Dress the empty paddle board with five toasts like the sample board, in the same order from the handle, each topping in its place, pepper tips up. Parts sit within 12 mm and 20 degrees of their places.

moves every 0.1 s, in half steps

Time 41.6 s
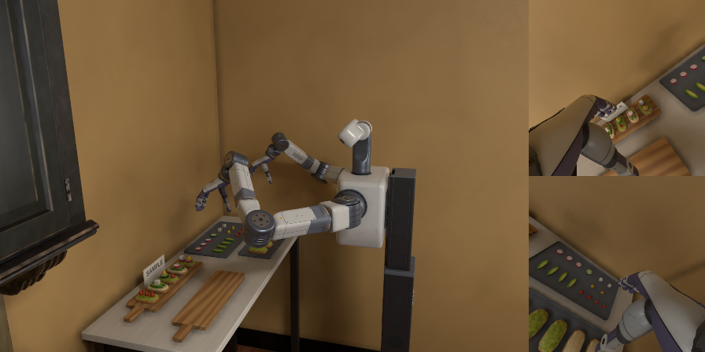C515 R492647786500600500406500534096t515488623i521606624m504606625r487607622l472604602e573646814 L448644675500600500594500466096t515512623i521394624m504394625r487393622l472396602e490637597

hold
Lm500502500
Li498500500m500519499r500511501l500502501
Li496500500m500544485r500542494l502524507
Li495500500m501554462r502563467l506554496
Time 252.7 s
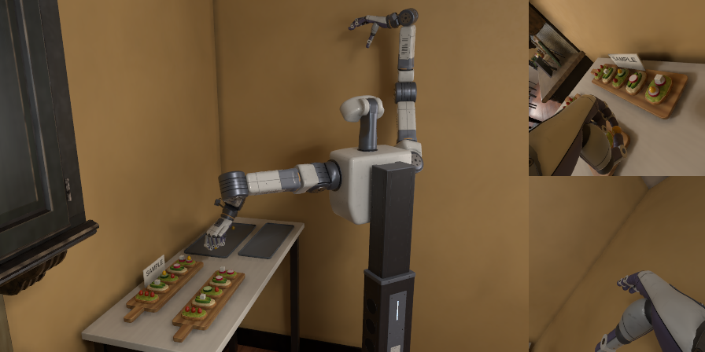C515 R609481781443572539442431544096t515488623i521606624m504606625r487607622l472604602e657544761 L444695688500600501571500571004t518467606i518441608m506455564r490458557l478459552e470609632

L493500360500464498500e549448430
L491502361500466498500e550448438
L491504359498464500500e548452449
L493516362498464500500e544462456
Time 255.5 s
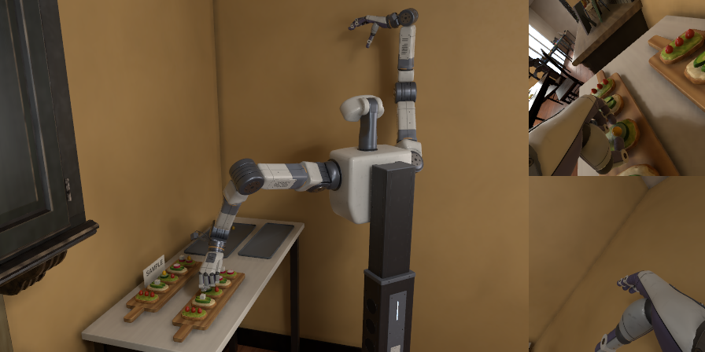C515 R609481781443572539442431544096t515488623i521606624m504606625r487607622l472604602e657544762 L441710635500600500530500595012t517472607i517433607m506456572r490459562l478460556e482598618

L500470500r500500502l500500502
L501458504500502498500t500502500i500499500r500500502
L503446524500506498500r500500502
L505440552502514500500i500499500r500500502l501500501e517490486
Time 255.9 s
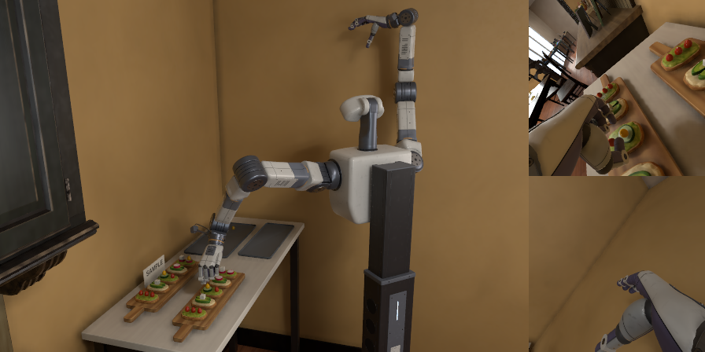C515 R609481781443572539442431544096t515488623i521606624m504606625r487607622l472604602e657544762 L442701636501600500532500595014t517474607i517433608m506457574r490459565l478460558e485594615

L507456591502522500500e497508503
L509476619500528500500e470526525
L511494637500532500500l500501501e452540543
L509500639500534500500
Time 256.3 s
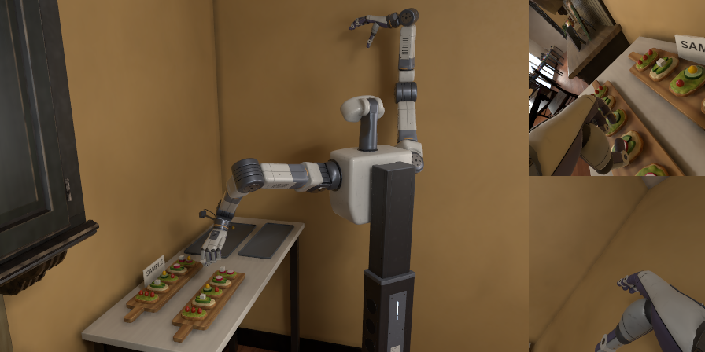C515 R609481781443572539442431544096t515488623i521606624m504606625r487607622l472604602e657544761 L444695658500600500548500588014t517474607i517432608m506457574r490459566l479460559e481598618

L511502639500534500500
L513500636500534500500
L513500636500534500500
L511500637502532500500
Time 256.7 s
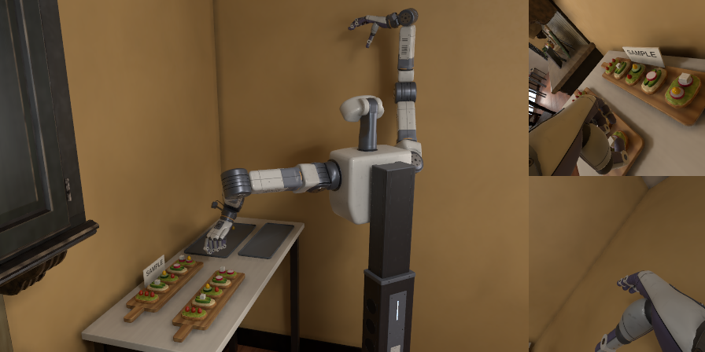C515 R609481781443572539442431544096t515488623i521606624m504606625r487607622l472604602e657544762 L446695685501600499568500574014t517474607i517432608m506457574r490459566l478461560e471609631

L511500639502532500500
L511500637502534500500
L511500637500534500500
L513502636500534500500
